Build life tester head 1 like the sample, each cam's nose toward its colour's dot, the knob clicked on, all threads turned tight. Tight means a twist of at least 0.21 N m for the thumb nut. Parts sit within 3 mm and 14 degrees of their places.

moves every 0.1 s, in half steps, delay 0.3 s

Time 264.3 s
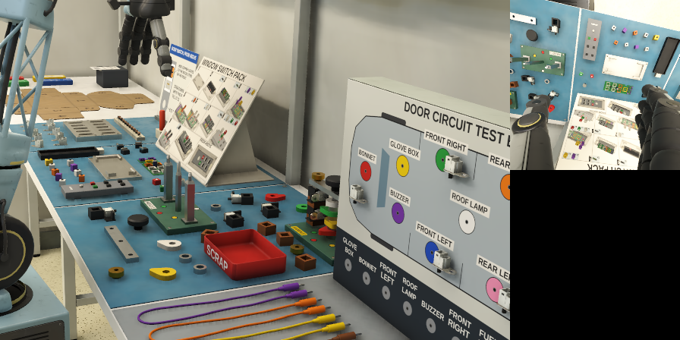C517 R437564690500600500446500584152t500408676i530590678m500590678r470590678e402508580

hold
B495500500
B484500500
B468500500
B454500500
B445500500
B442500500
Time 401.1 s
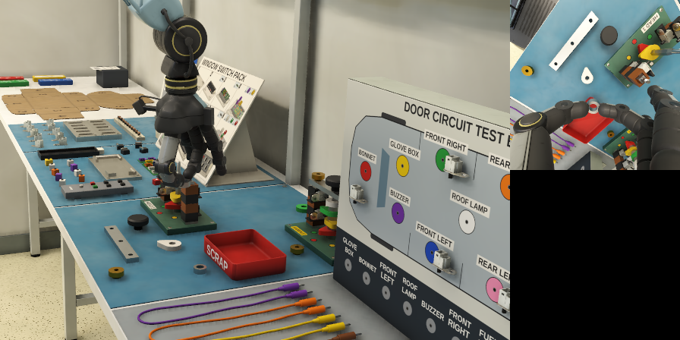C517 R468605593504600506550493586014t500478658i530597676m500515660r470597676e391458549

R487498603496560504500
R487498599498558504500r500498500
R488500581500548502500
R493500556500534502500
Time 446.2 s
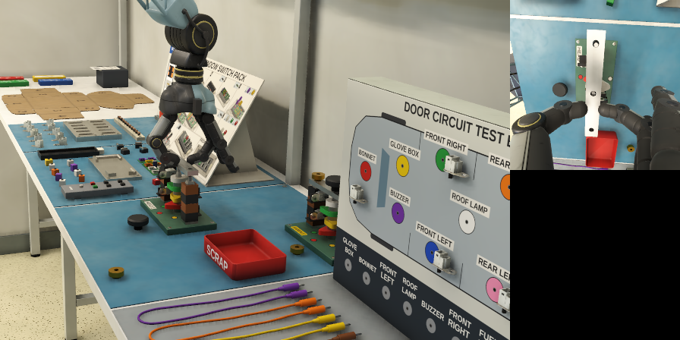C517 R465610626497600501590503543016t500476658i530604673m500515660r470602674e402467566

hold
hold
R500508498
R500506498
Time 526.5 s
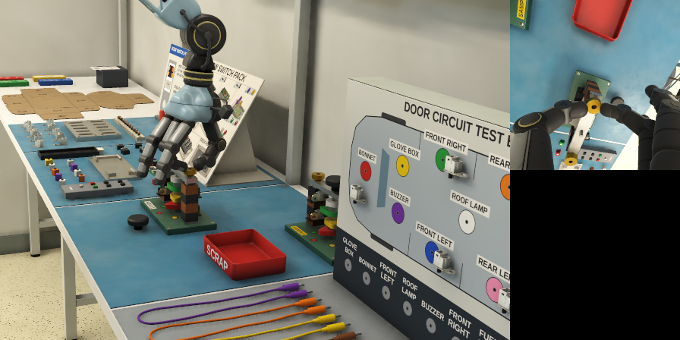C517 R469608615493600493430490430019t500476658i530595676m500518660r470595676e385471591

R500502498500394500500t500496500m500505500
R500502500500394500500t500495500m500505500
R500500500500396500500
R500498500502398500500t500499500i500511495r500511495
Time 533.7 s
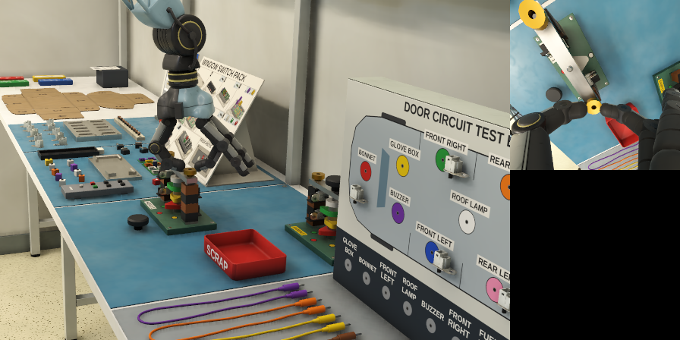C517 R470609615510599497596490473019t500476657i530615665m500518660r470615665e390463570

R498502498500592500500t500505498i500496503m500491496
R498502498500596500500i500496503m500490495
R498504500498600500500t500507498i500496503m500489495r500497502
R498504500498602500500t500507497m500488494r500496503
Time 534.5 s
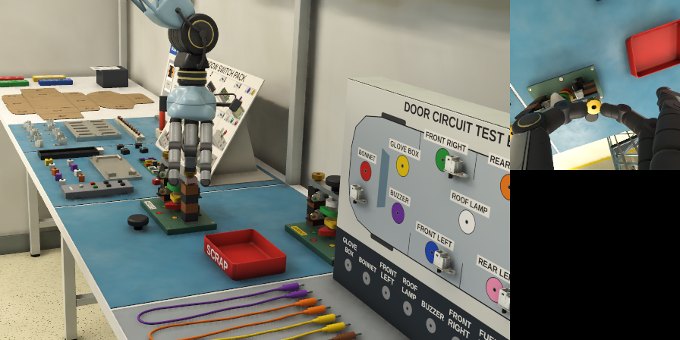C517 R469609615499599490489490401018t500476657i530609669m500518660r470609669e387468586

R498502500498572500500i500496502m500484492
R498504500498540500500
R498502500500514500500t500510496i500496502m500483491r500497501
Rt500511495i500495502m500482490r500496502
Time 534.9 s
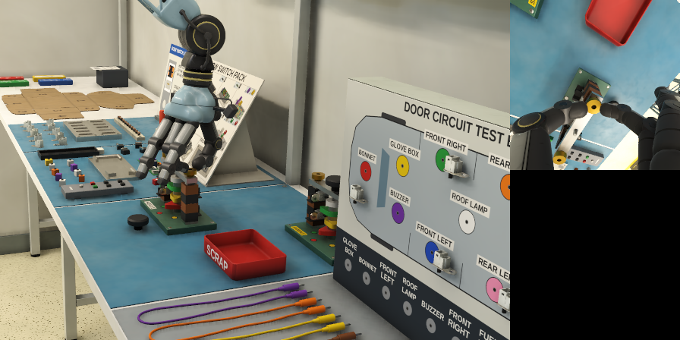C517 R469609615493600493431490429018t500476658i530606671m500518660r470606671e385471591

Ri500495503m500481490r500495503
Rt500509496i500497502m500485492r500496502
R500504500500496502500t500503499i500501499m500495498r500501500
R500504500500492502500t500499500i500503498m500501500r500503498
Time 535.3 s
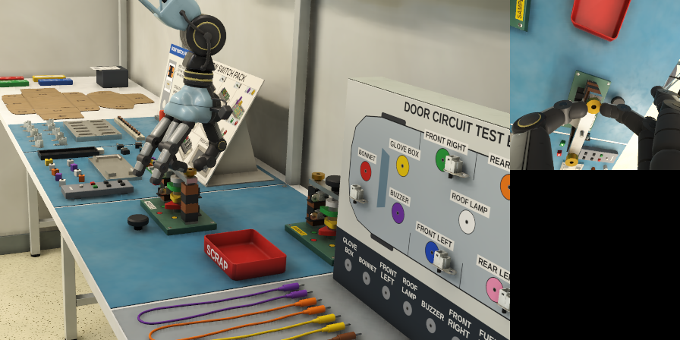C517 R469609615493600494426491434018t500476658i530601673m500518660r470603673e385471592

R500504500500480500500
R498504500500464500500t500498500m500501500
R498502500500432500500m500502500
R500502500500406500500t500496500i500501500m500504500
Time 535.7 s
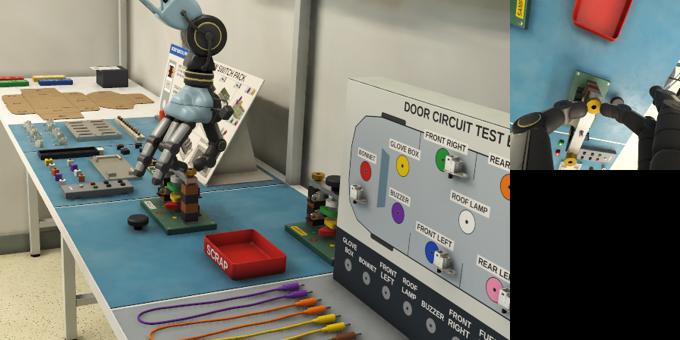C517 R469609615493600493430490429019t500476657i530602673m500518660r470603672e385471591

R502500498500394500500t500496500m500505500
R500500500500394500500t500496500
R500500500500396500500t500499500i500507496m500503500r500507496
R500500500500398500500t500502500i500514491m500501500r500513492
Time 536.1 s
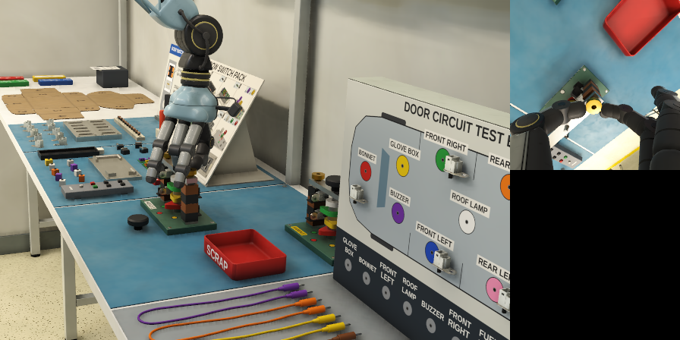C517 R469609615497599490473490404024t500473658i530603672m500521660r470604671e386470588

R502498500500402500500i500516489r500514490
R500500500500404500500i500513490r500513490
R500500500502408500500i500509493r500509493
R500500500502410502500i500506495r500506495
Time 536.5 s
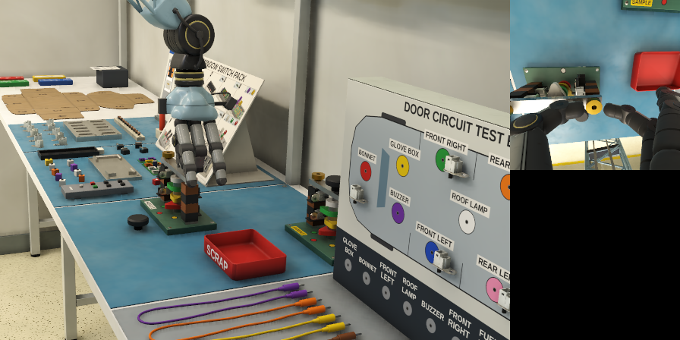C517 R470609615505599491553489416028t500473657i530615665m500524660r470615665e388466580

R500500500500412502500
R500498500500412500500r500501499
R500500500502414500500
R500500498502416500500
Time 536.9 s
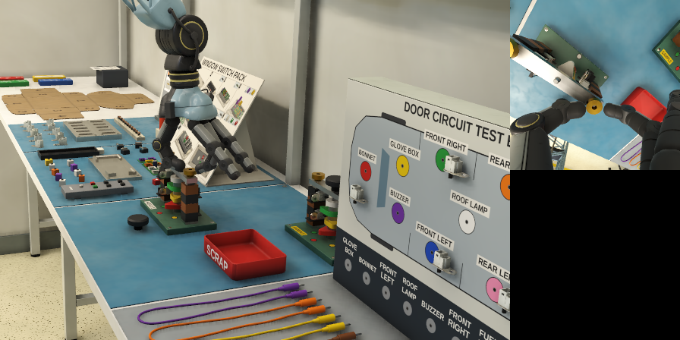C517 R470609615509599496594490467027t500473657i530624657m500524660r470623658e390463572

R500500500500418500500t500501500
R500498502500418500500
R500500500500418502500
R500500498500418502500
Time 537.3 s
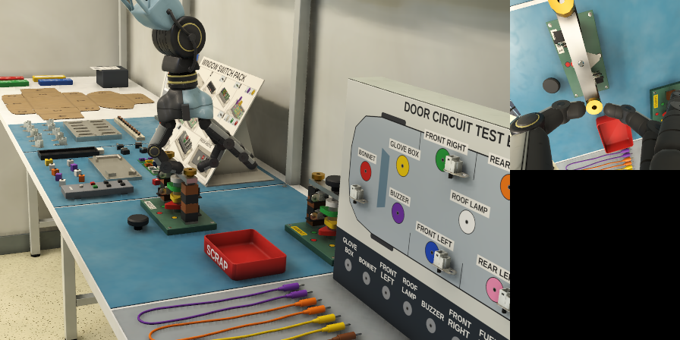C517 R470609615510599502596490528027t500473658i530625657m500524660r470625657e393462565

R500500500502418502500
R500500500502418500500
R500500500502418500500
R500500500500416502500
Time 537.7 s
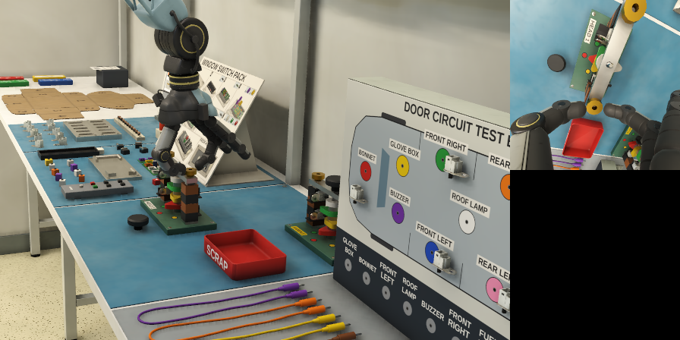C517 R469609615507600507563490577026t500474657i530625657m500524660r470625657e397462558

R500500500500416502500
R500502500500414500500
R498500500500412500500
R500498500500410502500e538516466
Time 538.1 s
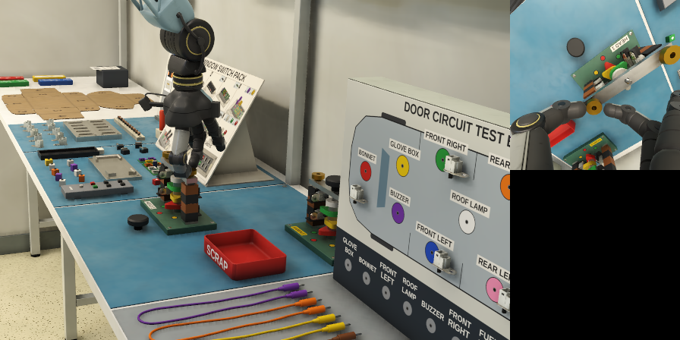C517 R469609615501600510508490599026t500474657i530625657m500524660r470625657e403463552

R502500500500408502500
R502502500502404502500
R498500500502400500500
R500500498500398500500
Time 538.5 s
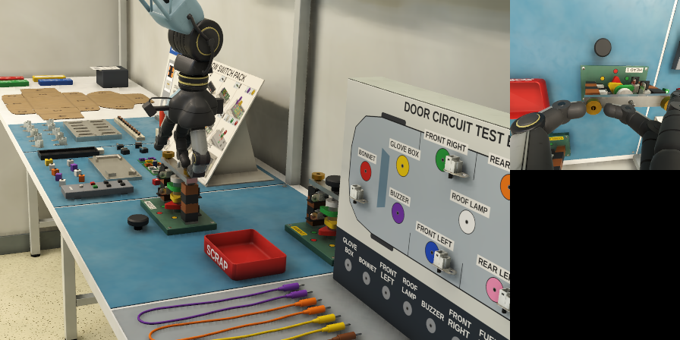C517 R469609615496600509453490588027t500474658i530625657m500524660r470624657e408465548

R500500498500396500500
R500502500500396502500
R500500500500394502500
R500500500500404500500
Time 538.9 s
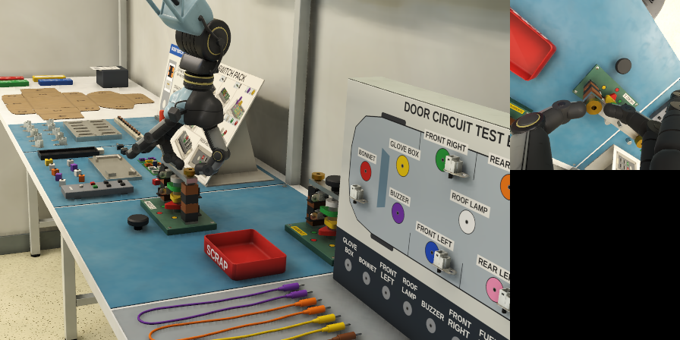C517 R469609615491600503403490524026t500474658i530625657m500524660r470624657e418470541

R500500500500422500500
R500500500500452500500
R500502500500480500500
hold
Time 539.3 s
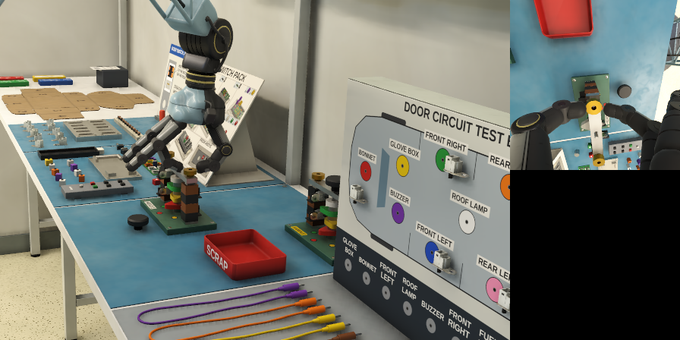C517 R469609615491599497408490463026t500474658i530625657m500524660r470624657e423474538

Rt500500501
Rm500499500
R500500500500502500500m500495500
hold
R500500500500502500500m500495500
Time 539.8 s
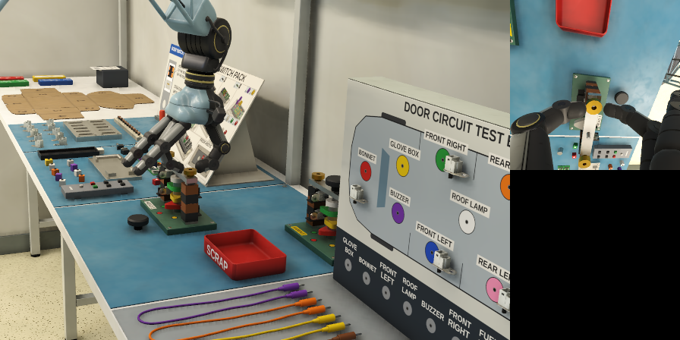C517 R469609615491599495414490450027t500474658i530625657m500524660r470624657e425475537

R498500500500504500500m500495500
R500500500500504500500t500504498i500499501m500495497r500498501
R500500500500504500500i500497502r500495504
R500500500500512500500t500505498i500496503m500495497r500494505
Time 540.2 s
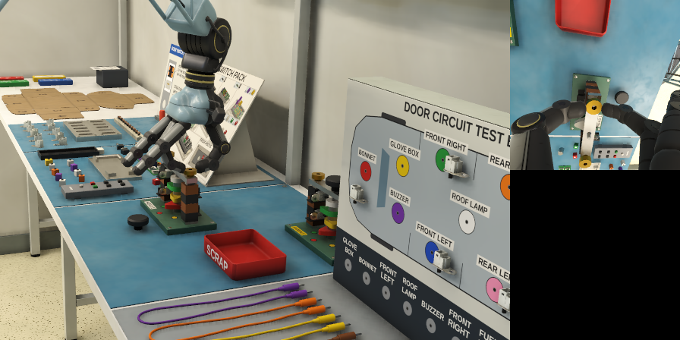C517 R469609615491599495414490451023t500474658i530625657m500520661r470624657e424475537

R500500500500520500500i500497503
R500500500500542500500i500495504r500496504
R500500500500566500500i500495504r500497503
R500500500500586500500i500496503r500497502
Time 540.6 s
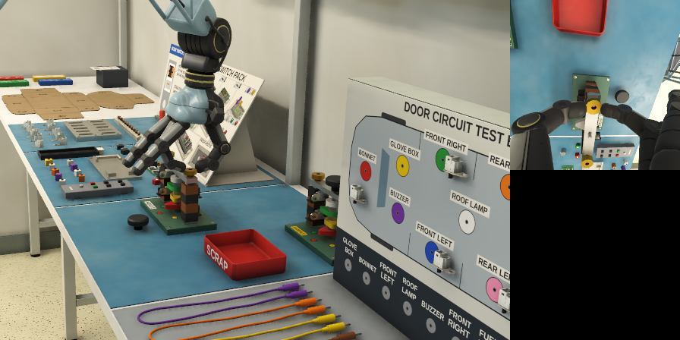C517 R469609615491599496410490457021t500475658i530621660m500519659r470620661e424474537

R500500500500598500500i500498502r500501499
R500502500500604500500
R498502500498604500500r500499500
R498502500498600500500i500502498r500498501
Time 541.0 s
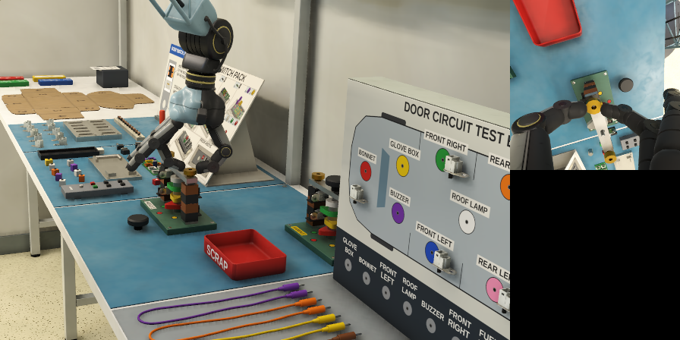C517 R469609615490599501401490505020t500475658i530617663m500519660r470616665e419471540

R500502500500598500500
R500502500500598498500
R500502500500594498500i500499500
R498502500500590500500i500497502
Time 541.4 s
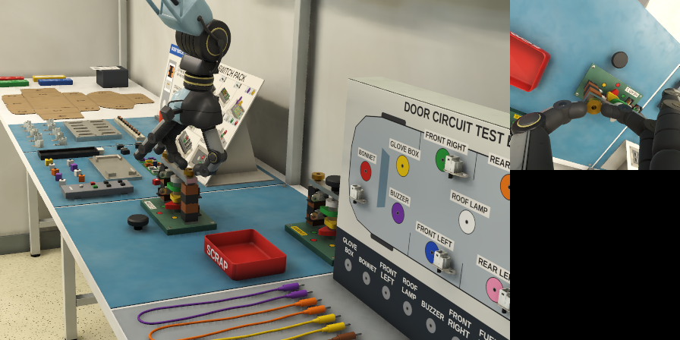C517 R469609615493599507431490571020t500475658i530617664m500519659r470615664e412467545

R500502500500588500500
R500502500498588500500
R500502500498586500500
R500502500500586500500
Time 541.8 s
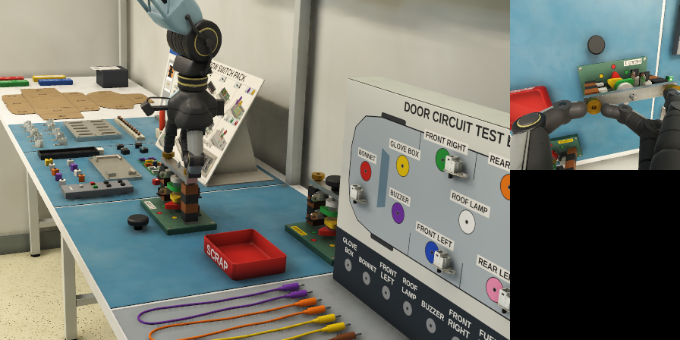C517 R469609615499599511491489599021t500476658i530616664m500519659r470616664e404464550

R500502500500584500500
R500502500498582500500
R500502500498582500500
R500502498498582498500
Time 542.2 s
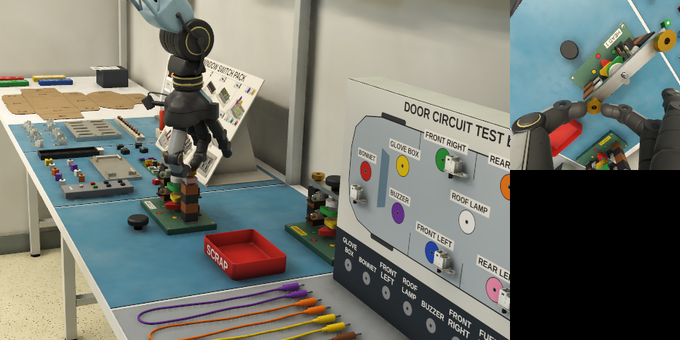C517 R470609615505599509552489585020t500476658i530615664m500519659r470616664e399462556

R500502498500584498500
R498502500500584500500
R500502500498582500500
R500502500498582500500
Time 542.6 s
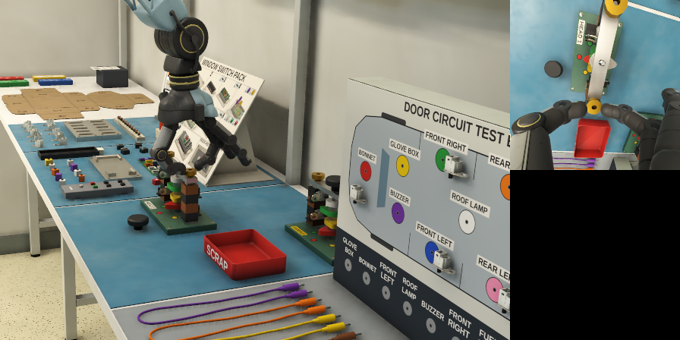C517 R470609615509599504591490541020t500476658i530615664m500519659r470616664e394462563

R500502498498586500500
R500502498500588500500
R500502498500590500500
R500502498498592500500
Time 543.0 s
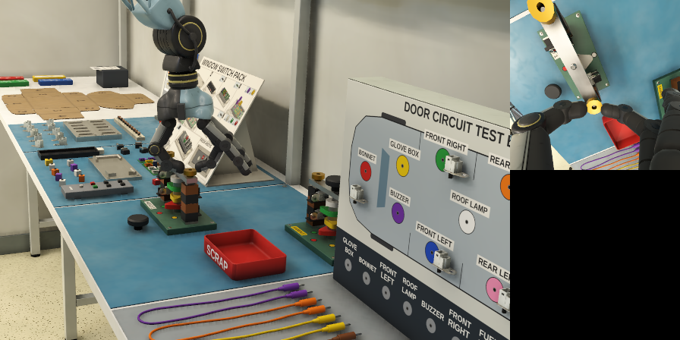C517 R470609615510599498598490481020t500476658i530615664m500519660r470616664e390463570

R500502500498594500500
R498502500498596500500
R500502498500600500500
R500502500500598500500
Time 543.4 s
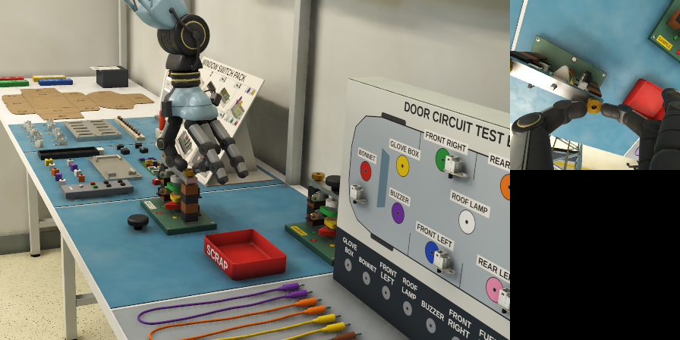C517 R470609615506600492566490425020t500475658i530615664m500519660r470616664e388465578

R500502500498592500500
R500502500498582500500
R500502498500570500500
R498502498500552500500i500499501m500494498r500498501
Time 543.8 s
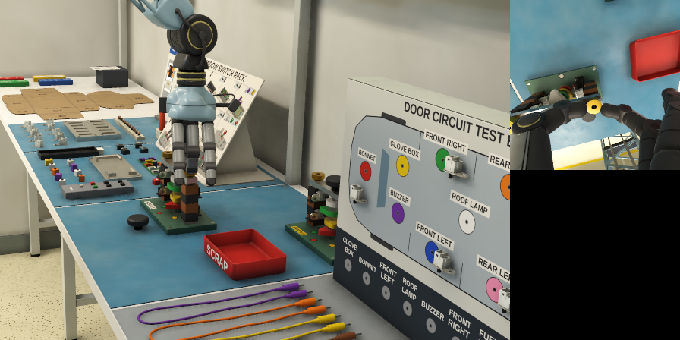C517 R469609615500600490501490400020t500475658i530615664m500519660r470616664e387468585

R500500498500536500500t500504498i500498502m500494498r500497502
R500500500500520500500t500505498i500497502m500493498r500497503
R500502500500508500500t500506498i500496503m500492497r500497503
Rm500491496r500496503
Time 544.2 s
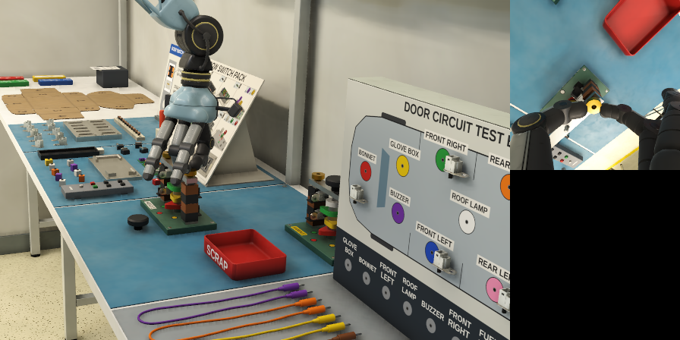C517 R469609615495599491457490410019t500476658i530615665m500518660r470615665e386470589

Rt500507497i500497502m500490496r500497502
R500502498500502500500
R500502498500518500500t500508497i500497502m500488495r500497501
R500502500500536500500t500508496i500496502m500488494r500497502
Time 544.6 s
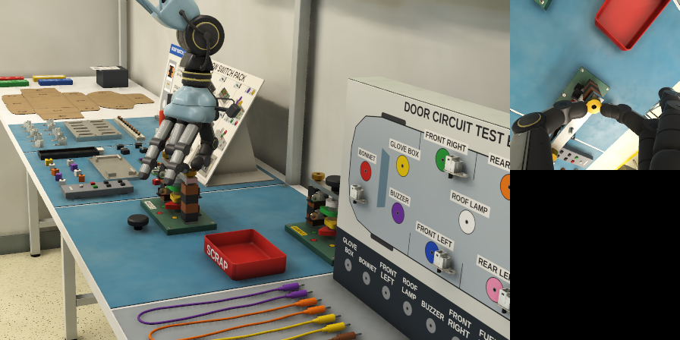C517 R469609615495600491451490413019t500476658i530611668m500518660r470610668e386470589

R500502500500532500500t500509496i500496502m500487494r500496502
Ri500496502m500486493r500496502
Rt500510495i500496502r500496502
Rm500485492r500496502
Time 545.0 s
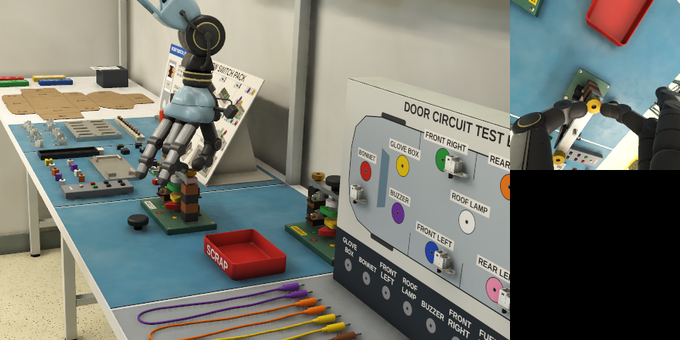C517 R469609615494600493437490423019t500476658i530606670m500518660r470607670e386471591

R500502498500502500500t500511495i500496502m500484492r500497502
R500502498500518500500i500496502m500483491r500496502
R500502500500538500500
R500502500500534500500t500512494i500496502m500482490r500496502
hold
